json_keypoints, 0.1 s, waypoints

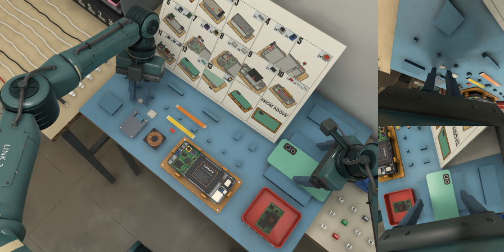R 592 -58 76, 1 34 -94, 100 0 1, 90. L 481 379 24, -45 -21 -87, 42 -91 0, 23. Base. Camera 260 39 861, 27 21 -94, 63 -78 1
{"right": {"points": [591.2, -99.1, 188.4, 536.6, -57.9, 75.3, 647.0, -58.1, 75.9]}, "left": {"points": [535.1, 404.4, 128.3, 490.3, 359.6, 24.1, 472.0, 398.9, 24.1]}, "base": [0.0, 0.0, 0.000]}

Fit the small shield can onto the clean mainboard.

{"right": {"points": [590.7, -99.3, 188.1, 535.7, -57.7, 75.4, 646.1, -58.1, 75.4]}, "left": {"points": [533.5, 404.2, 121.1, 489.4, 358.7, 17.0, 471.1, 398.0, 16.6]}, "base": [0.0, -0.3, -0.001]}
